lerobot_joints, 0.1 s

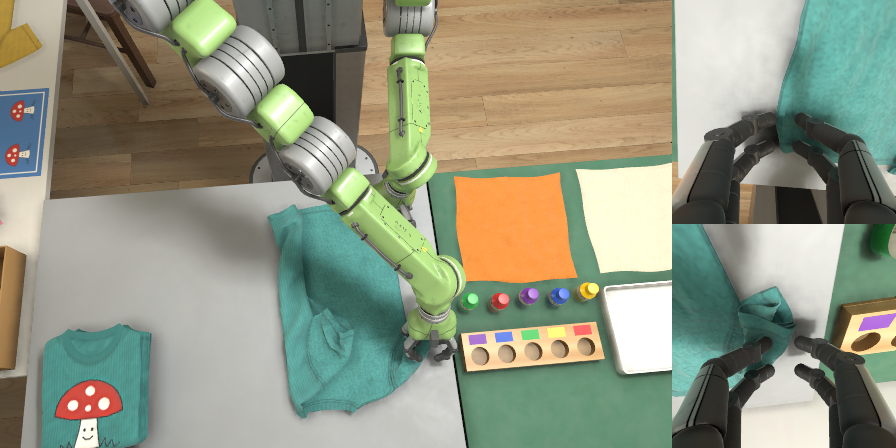R joints -46 55 -10 22 144 61 136, 566 204 30, 39 2 -92, 10 99 7, 23, tips 18 -20 147, 18 20 147, -18 20 147, -18 -19 147. L joints -5 -54 42 98 39 -102 141, 245 150 16, 0 -13 -99, 25 -96 13, 19, tips 18 19 147, 18 -16 145, -18 -18 146, -18 18 147. Torso joints 801. Base. Camera 651 -2 1179, -32 3 -95, 10 100 0
{"right_j1.pos": -45.7, "right_j2.pos": 55.5, "right_j3.pos": -9.9, "right_j4.pos": 22.4, "right_j5.pos": 143.9, "right_j6.pos": 61.0, "right_j7.pos": 136.0, "right_grip.pos": 18, "right_thumb_x.pos": 18.4, "right_thumb_y.pos": -19.7, "right_thumb_z.pos": 146.5, "right_index_x.pos": 18.4, "right_index_y.pos": 19.5, "right_index_z.pos": 146.9, "right_middle_x.pos": -18.4, "right_middle_y.pos": 19.8, "right_middle_z.pos": 146.5, "right_ring_x.pos": -18.4, "right_ring_y.pos": -19.3, "right_ring_z.pos": 146.8, "left_j1.pos": -5.3, "left_j2.pos": -53.9, "left_j3.pos": 41.6, "left_j4.pos": 97.7, "left_j5.pos": 39.4, "left_j6.pos": -102.2, "left_j7.pos": 141.2, "left_grip.pos": 15, "left_thumb_x.pos": 18.3, "left_thumb_y.pos": 18.6, "left_thumb_z.pos": 146.9, "left_index_x.pos": 18.4, "left_index_y.pos": -16.4, "left_index_z.pos": 145.4, "left_middle_x.pos": -18.4, "left_middle_y.pos": -18.1, "left_middle_z.pos": 146.2, "left_ring_x.pos": -18.4, "left_ring_y.pos": 18.5, "left_ring_z.pos": 146.6, "t1.pos": 800.7, "forward.pos": 0.0, "left.pos": 0.0, "turn_left.pos": 0.0}

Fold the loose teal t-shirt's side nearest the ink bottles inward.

{"right_j1.pos": -45.7, "right_j2.pos": 55.4, "right_j3.pos": -9.8, "right_j4.pos": 22.4, "right_j5.pos": 143.9, "right_j6.pos": 61.1, "right_j7.pos": 135.9, "right_grip.pos": 18, "right_thumb_x.pos": 18.4, "right_thumb_y.pos": -18.3, "right_thumb_z.pos": 146.5, "right_index_x.pos": 18.4, "right_index_y.pos": 18.2, "right_index_z.pos": 146.9, "right_middle_x.pos": -18.4, "right_middle_y.pos": 18.4, "right_middle_z.pos": 146.5, "right_ring_x.pos": -18.4, "right_ring_y.pos": -18.0, "right_ring_z.pos": 146.8, "left_j1.pos": -5.1, "left_j2.pos": -53.6, "left_j3.pos": 41.3, "left_j4.pos": 97.3, "left_j5.pos": 39.5, "left_j6.pos": -101.9, "left_j7.pos": 140.7, "left_grip.pos": 18, "left_thumb_x.pos": 18.3, "left_thumb_y.pos": 17.1, "left_thumb_z.pos": 146.8, "left_index_x.pos": 18.4, "left_index_y.pos": -19.4, "left_index_z.pos": 147.4, "left_middle_x.pos": -18.4, "left_middle_y.pos": -17.7, "left_middle_z.pos": 147.2, "left_ring_x.pos": -18.4, "left_ring_y.pos": 17.1, "left_ring_z.pos": 146.5, "t1.pos": 800.3, "forward.pos": 0.0, "left.pos": 0.1, "turn_left.pos": 0.0}
